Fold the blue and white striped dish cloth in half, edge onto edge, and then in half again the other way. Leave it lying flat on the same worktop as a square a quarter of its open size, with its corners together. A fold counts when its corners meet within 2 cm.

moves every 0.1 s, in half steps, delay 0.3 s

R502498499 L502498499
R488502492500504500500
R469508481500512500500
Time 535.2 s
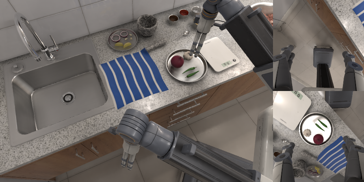C562 R567659399500600500462500407126t500425646i512574647m488574647e584608383 L495668286500600500539500592126t500575645i512426647m488426647e516615275

R446518469500520500500
R427524461500528500500
R415530456501532502500
R414532454501532502500
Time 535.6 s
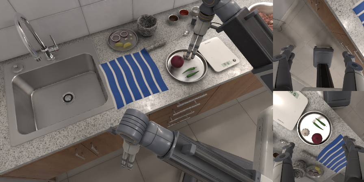C562 R563660396500600499457500410126t500425646i512574647m488574647e581609382 L495668286500600500539500592126t500575645i512426647m488426647e516615275

R414534454501532502500
R415536456498532501500
R418538456498532501500
R419540458500532503500
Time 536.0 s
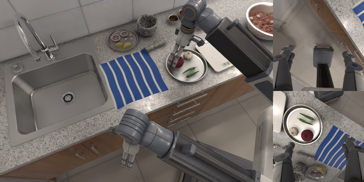C562 R545667387501600500437500422126t500425646i512574647m488574647e567614374 L495668286500600500539500592126t500575645i512426647m488426647e516615275

R419546458501532502500
R422552458500532500500
R434554463500530500500
R449554472500528503500
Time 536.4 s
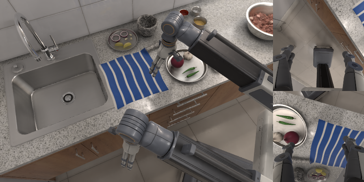C562 R527676378500600500421500439126t500425646i512574647m488574647e551621368 L495668286500600500539500592126t500575645i512426647m488426647e516615275

R466550481500522503500
R483542488500516503500
R493524495501510502500
R502508499
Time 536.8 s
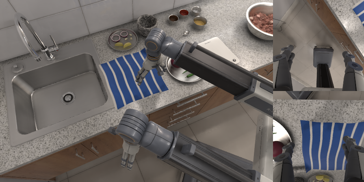C562 R514689371501600500409500458126t500425646i512574647m488574647e537631362 L495668286500600500539500592126t500575645i512426647m488426647e516615275

hold
hold
hold
hold
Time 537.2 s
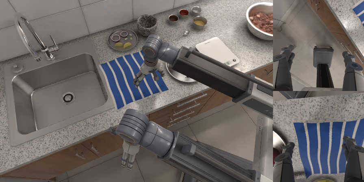C562 R512694370500600500407500463126t500425646i512574647m488574647e535636360 L495668286500600500539500592126t500575645i512426647m488426647e516615275

R502496499
R503494497
hold
hold
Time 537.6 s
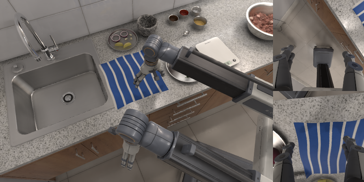C562 R512694370500600500407500463126t500425646i512574647m488574647e536636360 L495668286500600500539500592126t500575645i512426647m488426647e516615275

hold
R503502500
R503524500
R502544499
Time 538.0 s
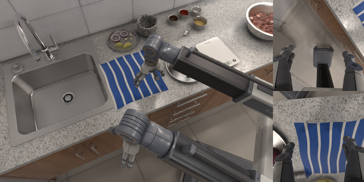C562 R512693370500600500407500463126t500425646i512574647m488574647e536636360 L495668286500600500539500592126t500575645i512426647m488426647e516615275

R502550499
R502546499500498500500
R502538499
R502528499
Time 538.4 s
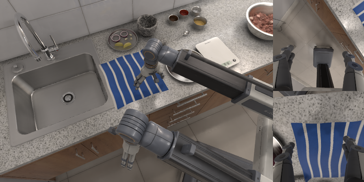C562 R512700370500600500407500463126t500425646i512574647m488574647e536640360 L495668286500600500539500592126t500575645i512426647m488426647e516615275

R502516499
R503508500
R503504500
R502504499
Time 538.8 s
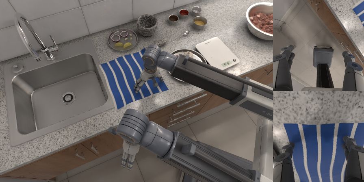C562 R512708370500600500407500462126t500425646i512574647m488574647e536648360 L495668286500600500539500592126t500575645i512426647m488426647e516615275

R502504499
R502502499
hold
hold
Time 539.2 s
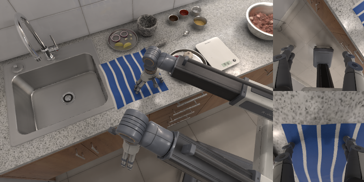C562 R512709370500600500407500462126t500425646i512574647m488574647e536649360 L495668286500600500539500592126t500575645i512426647m488426647e516615275

R502500499
hold
R502502499
hold
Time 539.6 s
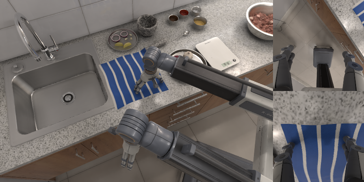C562 R512710370500600500407500462126t500425646i512574647m488574647e536650360 L495668286500600500539500592126t500575645i512426647m488426647e516615275

R502504499
hold
hold
hold
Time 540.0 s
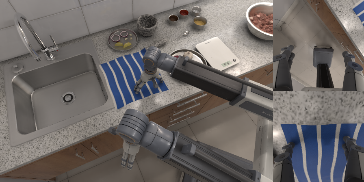C562 R512710370500600500407500462126t500425645i512574647m488574647e536650360 L495668286500600500539500592126t500575645i512426647m488426647e516615275

R503504495
R512504480
R524504460
R539502447499500498500
